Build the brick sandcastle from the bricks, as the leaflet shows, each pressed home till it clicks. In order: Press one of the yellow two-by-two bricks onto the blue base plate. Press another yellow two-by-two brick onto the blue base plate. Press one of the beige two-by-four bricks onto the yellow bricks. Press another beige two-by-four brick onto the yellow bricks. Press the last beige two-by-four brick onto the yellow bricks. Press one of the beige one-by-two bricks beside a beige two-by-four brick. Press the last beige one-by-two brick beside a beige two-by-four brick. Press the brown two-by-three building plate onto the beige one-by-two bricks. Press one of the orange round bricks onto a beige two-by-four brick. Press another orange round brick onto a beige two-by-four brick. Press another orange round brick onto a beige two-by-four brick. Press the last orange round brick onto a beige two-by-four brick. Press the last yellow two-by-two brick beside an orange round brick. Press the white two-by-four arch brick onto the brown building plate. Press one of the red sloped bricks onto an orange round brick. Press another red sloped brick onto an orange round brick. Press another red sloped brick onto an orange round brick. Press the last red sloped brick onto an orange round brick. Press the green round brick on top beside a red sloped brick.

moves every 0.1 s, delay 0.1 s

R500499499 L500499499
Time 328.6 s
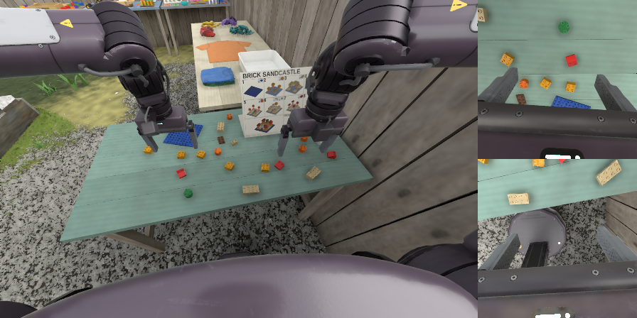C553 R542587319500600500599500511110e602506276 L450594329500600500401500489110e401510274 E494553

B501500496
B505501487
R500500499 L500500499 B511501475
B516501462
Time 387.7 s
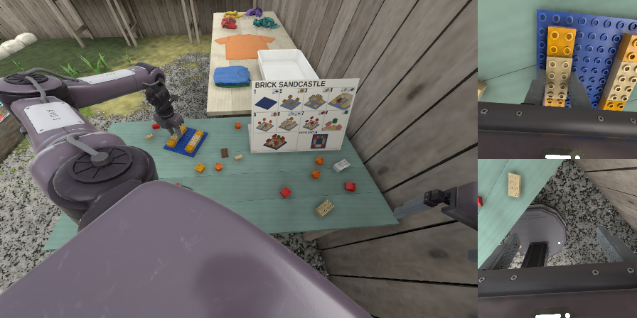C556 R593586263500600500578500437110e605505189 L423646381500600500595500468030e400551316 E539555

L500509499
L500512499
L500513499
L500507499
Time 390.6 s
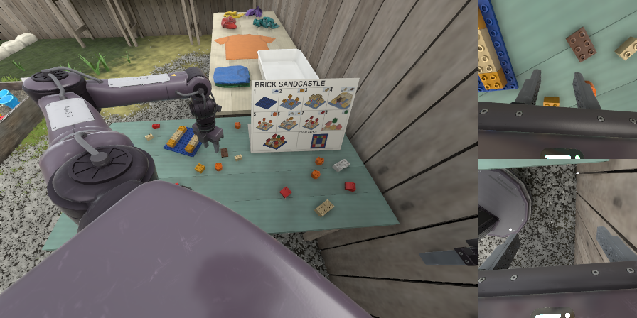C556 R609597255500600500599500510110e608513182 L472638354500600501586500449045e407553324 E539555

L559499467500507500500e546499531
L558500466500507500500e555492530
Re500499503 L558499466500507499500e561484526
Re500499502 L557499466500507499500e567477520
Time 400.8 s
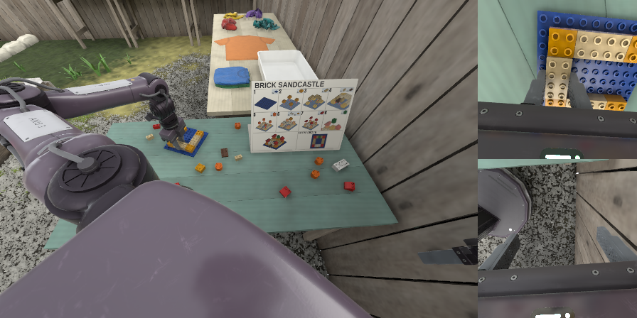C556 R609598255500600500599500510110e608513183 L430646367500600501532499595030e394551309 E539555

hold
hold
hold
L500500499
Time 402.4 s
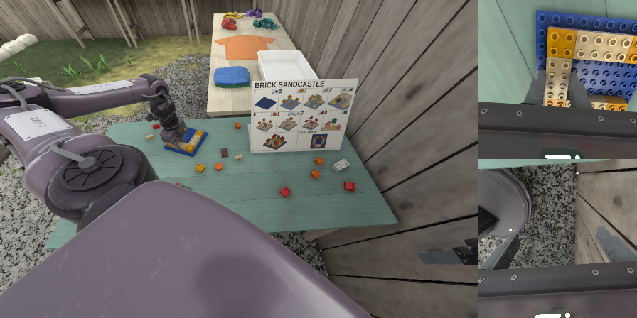C556 R609598255500600500599500510110e608513183 L430647367499600501532500595030e394551309 E539555

hold
hold
hold
L500500499500500499515
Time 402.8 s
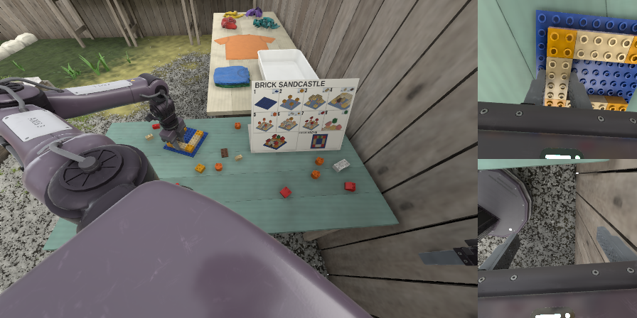C556 R609598255500600500599500510110e608513182 L430647366499600500532500595030e394551308 E539555

hold
hold
hold
L500497499
L500486499
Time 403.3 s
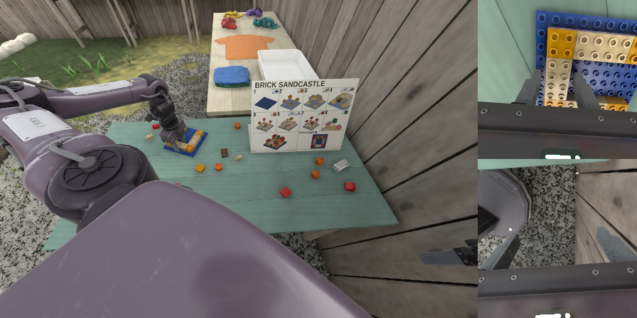C556 R609598255500600500599500510110e608513181 L430647366500600500532500595045e394551308 E539555

L499476499
L487479503500505500500
L472487508500510500500
Re500500501 L455494513500516500500e499490498
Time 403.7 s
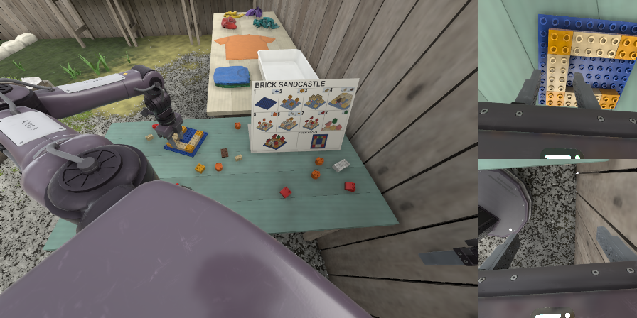C556 R609598255500600500599500510110e608513182 L428640367500600501535499594045e392550306 E539555

L444498518500521500500e502487502
L439501520500523501500
L440503520501523500500
L451507515500519500500
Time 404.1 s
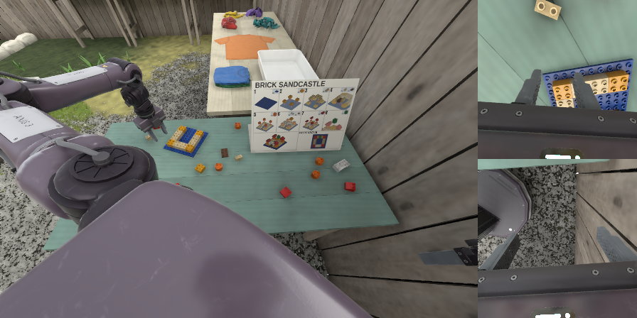C556 R609598255500600500599500510110e608513182 L405639375500600500560500580045e393547306 E539555

L466508510500513501500
L483505505501507501500
hold
L500499499
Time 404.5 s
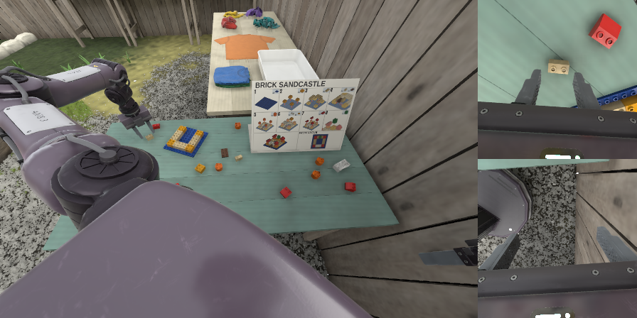C556 R609598254500600500599500510110e609513181 L389642380500600500576500565045e396548310 E539555

hold
L500501499
L500507499
L501512499
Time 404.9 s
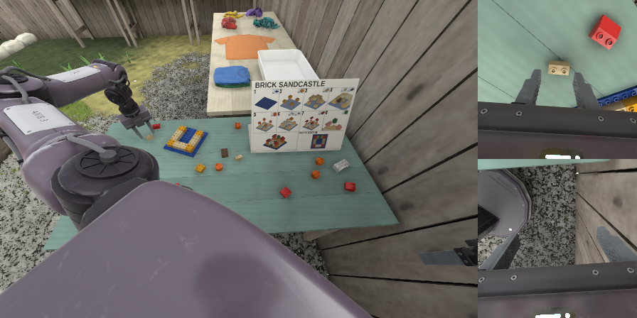C556 R609598255500600500599500510110e608513181 L389642380500600500576500565045e396548310 E539555

L501513499500501500500
L501511499
L500506499
hold
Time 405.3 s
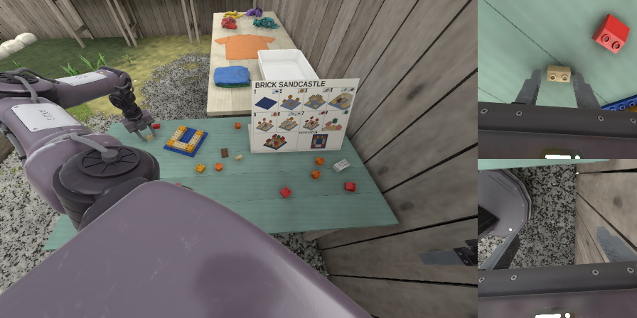C556 R609598255500600500599500510110e608513181 L389648380500600500576500565045e397549312 E539555

hold
hold
L501499499500500500460
L501499499500500500460
L500499499500500500460
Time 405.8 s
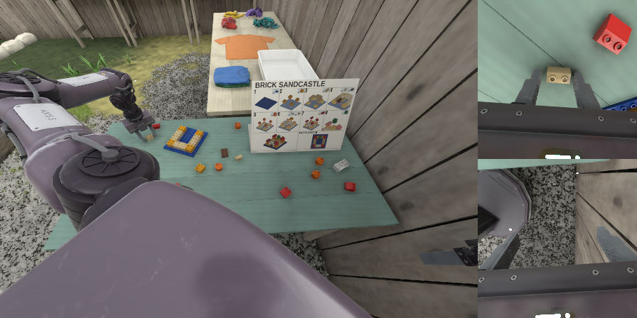C556 R609598255500600500599500510110e608513181 L389649380500600500576500565045e397549312 E539555

hold
hold
L500499499500500500467
hold
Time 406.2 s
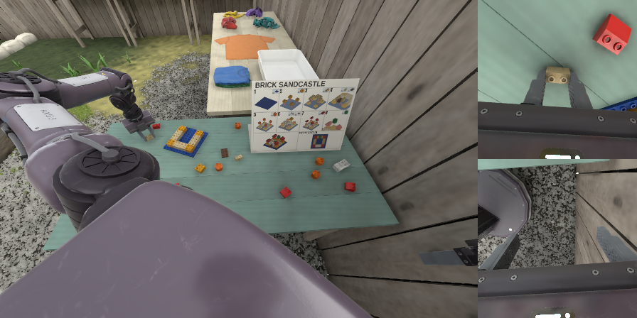C556 R609598255500600500599500510110e608513181 L389649380500600500576500565030e397549312 E539555

hold
L500496498
L500491498
L506487500501498500500
L517483503501494500500
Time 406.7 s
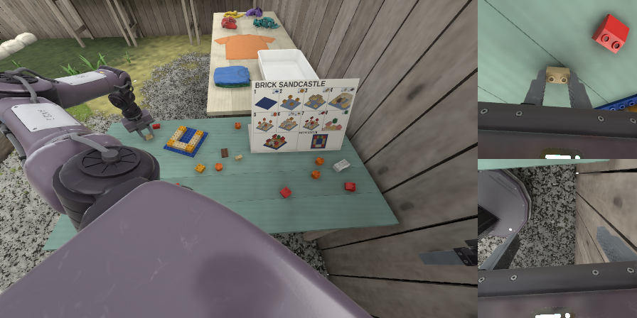C556 R609598254500600500599500510110e609513181 L389646380500600500576500565030e397549312 E539555

L530482506500490500500
L543485508499486500500
L551488510500483500500
L552490510500483500500
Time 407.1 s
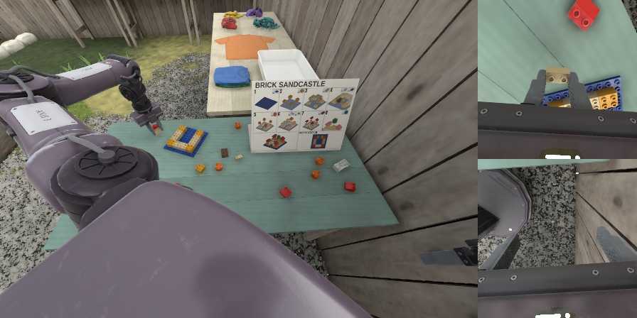C556 R609598255500600500599500510110e609513182 L404640384500600500563500577030e397549313 E539555

L551492510500483500500
L551495510500482500500
L545500508500484500500
L535505506500488500500
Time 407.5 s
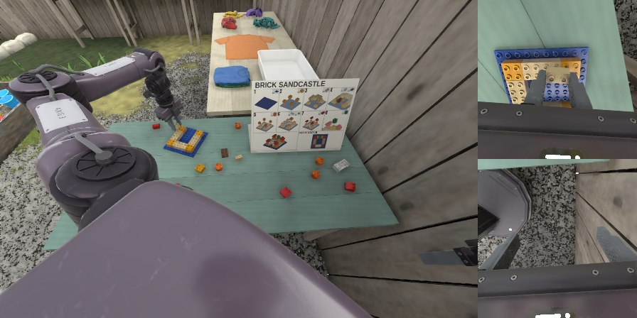C556 R609598254500600500599500510110e608513181 L426637389500600500541500591030e403552320 E539555

L522511504500493499500
L508517501
L501515499
L499507498501500500500
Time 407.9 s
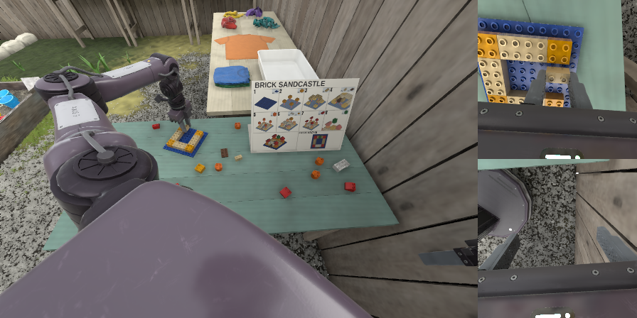C556 R609598254500600500599500510110e608513181 L434643390500600499533500595030e408555324 E539555

hold
hold
L501499499
L499499500
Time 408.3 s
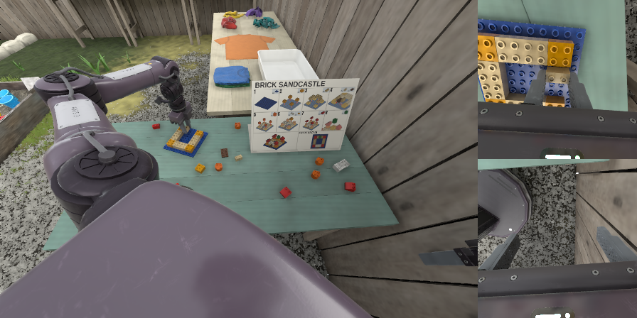C556 R609598254500600500599500510110e608513181 L434644390500600500532500595030e408555324 E539555

L497499500500499500500
L496500500
L497502499
L500503498
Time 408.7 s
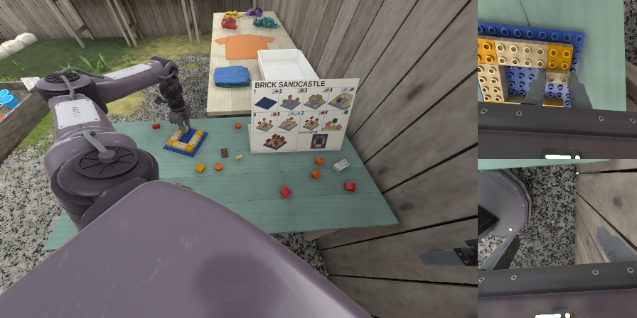C556 R609598254500600500599500510110e608513181 L433645391500600500532500595030e408555324 E539555

L500504499
L500504499
L500504499
L500505499
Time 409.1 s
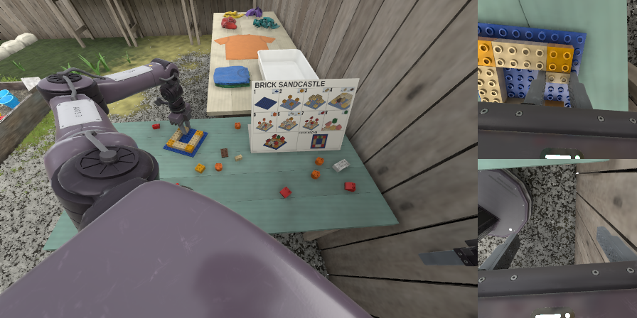C556 R609598255500600500599500510110e608513181 L433647391500600500532500595030e408555325 E539555

L500505499
L500503499
L500501499
L500500499
hold
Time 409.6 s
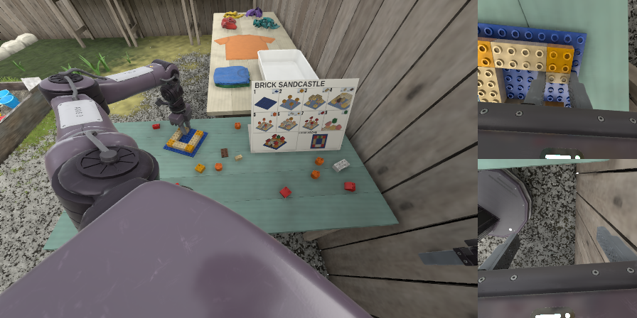C556 R609598255500600500599500510110e608513182 L433647391500600500532500595030e408556325 E539555

hold
L500500499500500500515
hold
hold
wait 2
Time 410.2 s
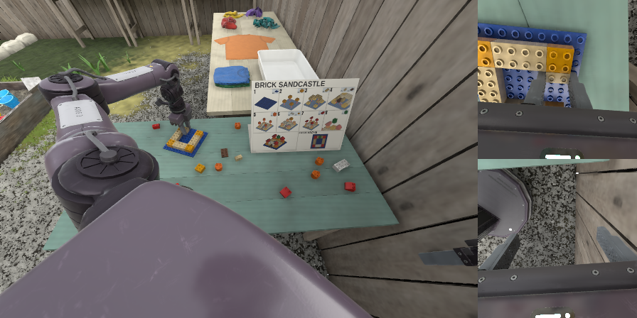C556 R609598255500600500599500510110e608513181 L433647391500600500532500595030e408556325 E539555

hold
L500496498
L500485498
L502475498500501500500
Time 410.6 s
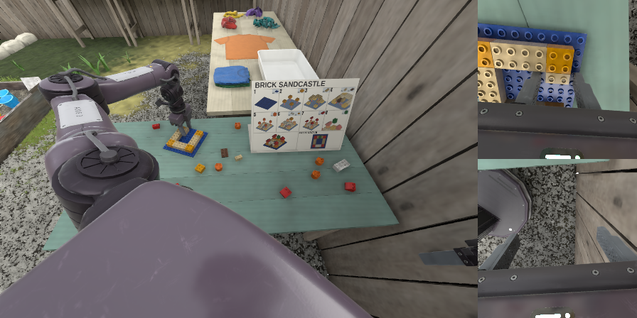C556 R609598254500600500599500510110e608513181 L433647390500600500532500595045e408555325 E539555

L513478491500505500500
L526487483500509500500
L541493474500514500500
L553496467500519500500
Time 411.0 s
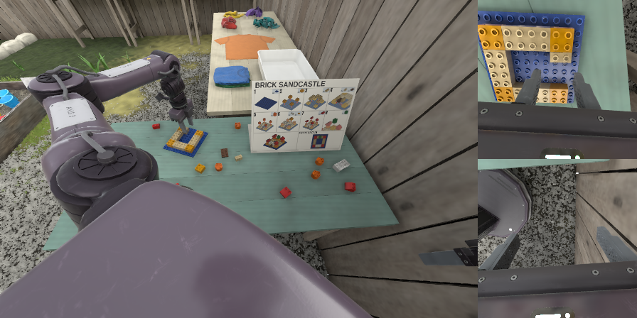C556 R609598254500600500599500510110e608513181 L439639387500600500539500592045e407554323 E539555

L558498463500521500500
L558500463500521500500
L558501463500521500500e518504516
L558501464500521500500
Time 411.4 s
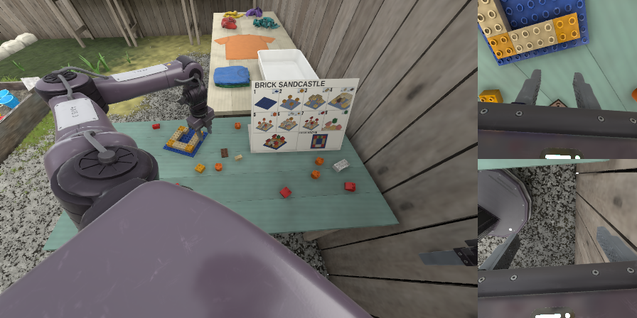C556 R609598255500600500599500510110e608513181 L463638372500600500565500576045e409555326 E539555

L558502465500521500500
L556505464499520500500e534506521
L545506471499516499500e533501518
L532507479500511499500e526498513
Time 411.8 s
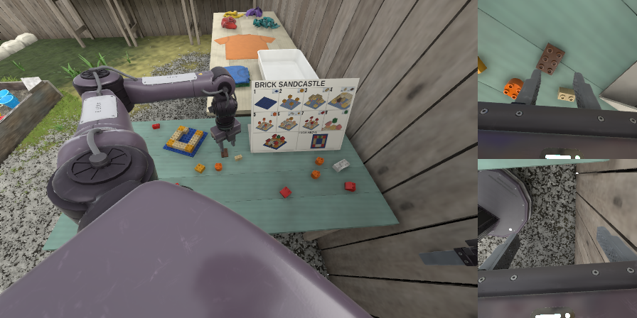C556 R609597254500600500599500510110e608512181 L489640357500600500585500552045e421557334 E539555

L516505489500506500500e514497507
Le507500503
L499499499
hold
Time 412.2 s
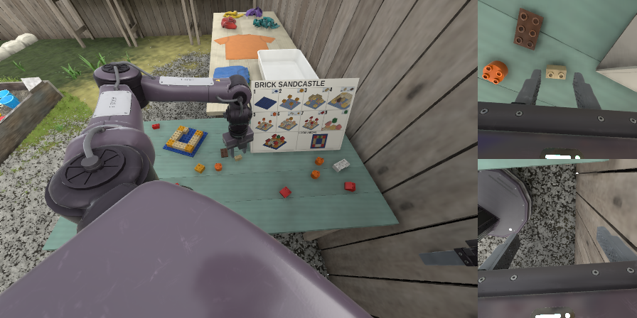C556 R608598254500600500599500510110e608513181 L497642352500600500591500542045e428556338 E539555

L499501499
L499507499e502499501
L499513499e504497502
L499514500
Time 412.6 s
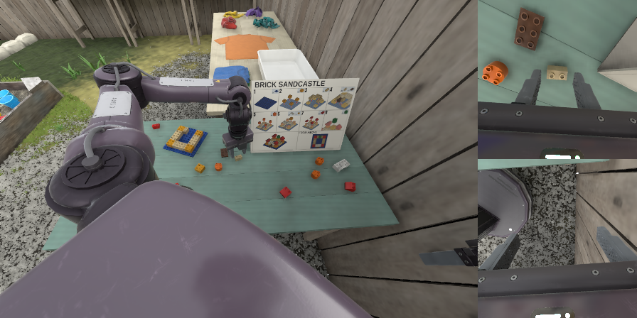C556 R609597254500600500599500510110e608513181 L497643351500600500591500543045e428556338 E539555

L499511500
L499506499
L500501499
hold
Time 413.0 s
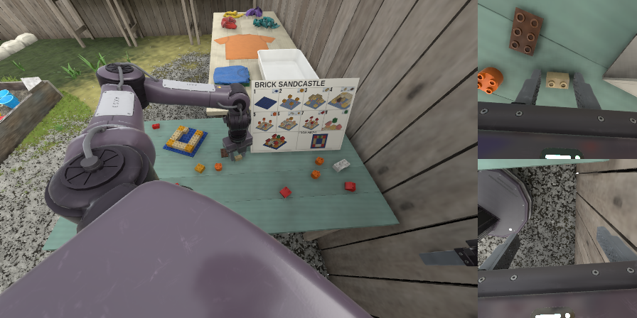C556 R609597254500600500599500510110e608512181 L497648351500600500590500543045e429557338 E539555

hold
L500499499500500500460
L500499499500500500460
L499499499500500500460
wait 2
L500500499500500500466
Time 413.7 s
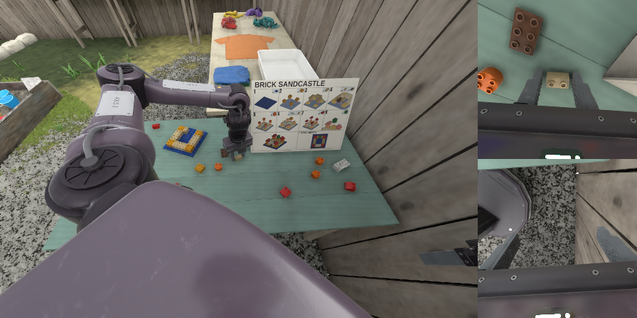C556 R609597254500600500599500510110e608512181 L497648351500600500590500543034e429557338 E539555

hold
hold
L500497499
L500492499
L494488503500498499500
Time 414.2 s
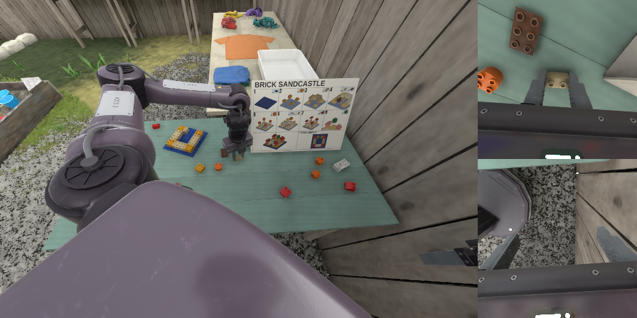C556 R609597254500600500599500510110e608513181 L497648351500600500590500543030e429557338 E539555

L483486510500494499500
L469486519500488500500
L457488527500482501500
L451490531500480500500
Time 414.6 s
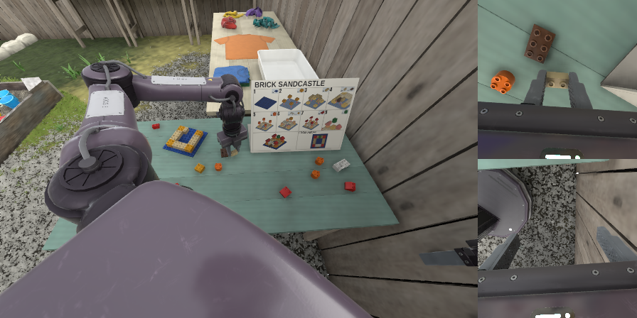C556 R608597254500600500599500510110e608513181 L490642356500600500586500551030e422555335 E539555

L449491533501479500500
L449492533501479500500
L449494532500479500500
L449496532500479501500
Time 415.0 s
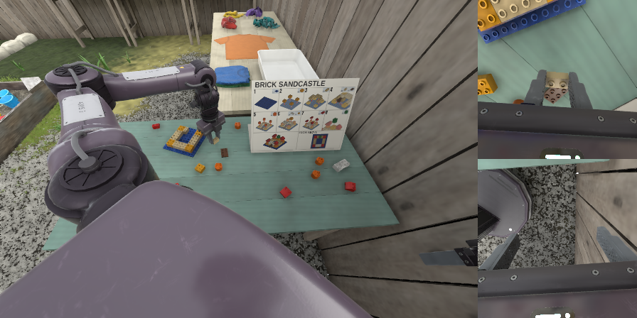C556 R609597254500600500599500510110e608513181 L468638370500600500565500576030e411553327 E539555

L450497532500479501500
L455500528501482500500
L466503521501486500500
L479509513501491501500
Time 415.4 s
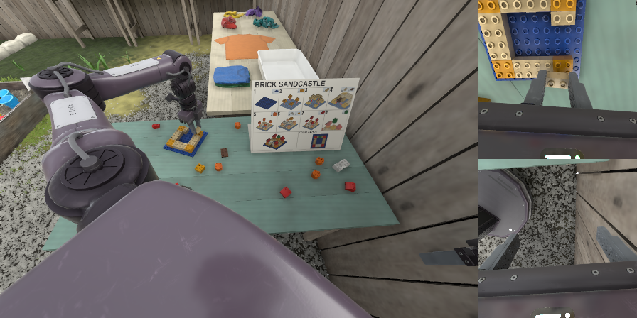C556 R609597254500600500599500510110e608512181 L446638384501600500539500592030e407553324 E539555

L492516505
L499515500
L501506498500500500500
L500500498
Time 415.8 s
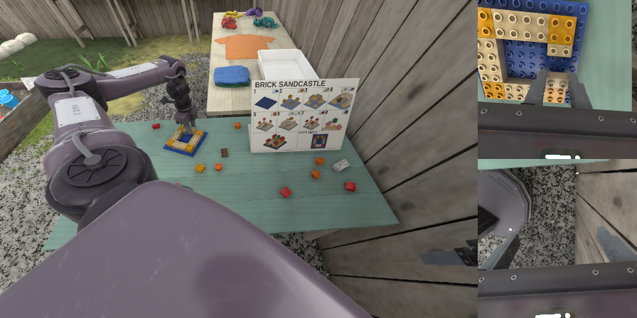C556 R609597254500600500599500510110e608513181 L440644388500600500532500595030e408554325 E539555

hold
L500499499
L502499499
L504499497
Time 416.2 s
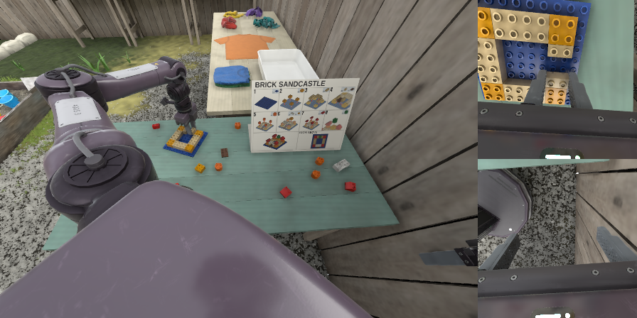C556 R609597254500600500599500510110e608512181 L440644388500600500532500595030e409554325 E539555

L505500497
L502501498
L501503499
L500504499
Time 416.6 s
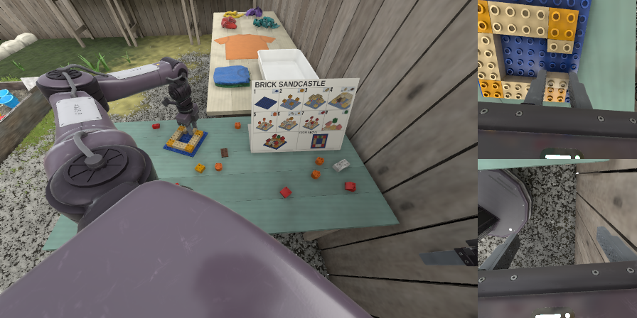C556 R609597254500600500599500510110e608512181 L442644387500600500532500595030e409554325 E539555

L500504498
L500504499
L500504499
L500504499
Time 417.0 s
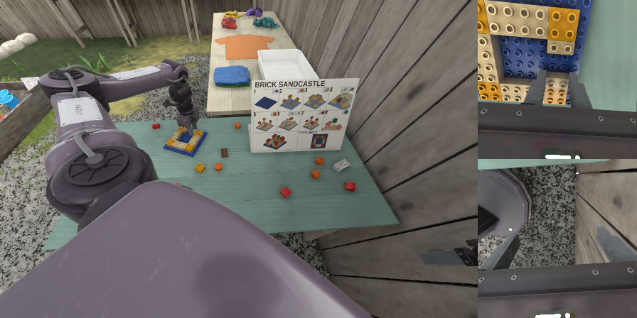C556 R609597255500600500599500510110e608513181 L442646388500600500532500595030e409554326 E539555

hold
L500501499
L500500499
hold
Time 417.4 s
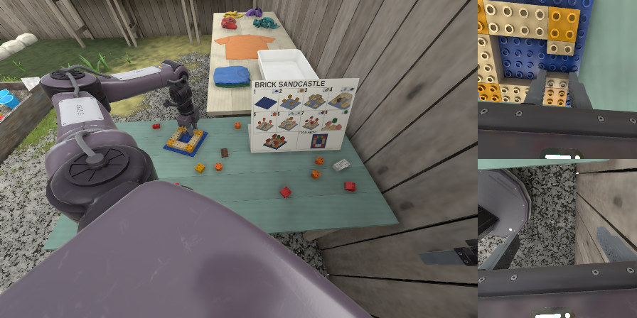C556 R609597255500600500599500510110e608513182 L442646388500600500532500595030e409554326 E539555

hold
L500499499500500500524
hold
hold
hold
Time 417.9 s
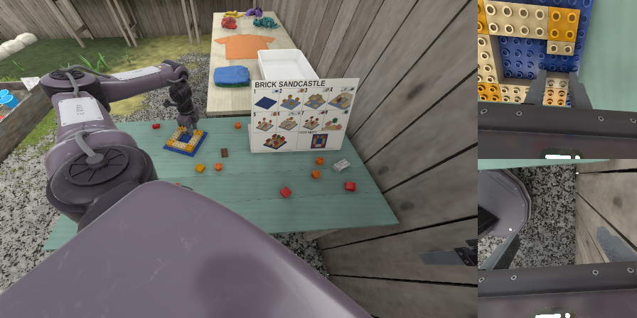C556 R609597254500600500599500510110e608512181 L442646388500600500532500595033e409554326 E539555

L500499498
hold
L500497499
L500487499
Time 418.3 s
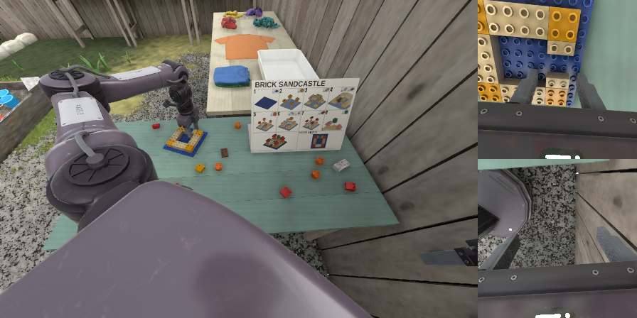C556 R609597254500600500599500510110e608512181 L442647387500600500532500595054e409554326 E539555

L502477498
L510479491500497500500
L519486484500493500500
L531493476500489500500
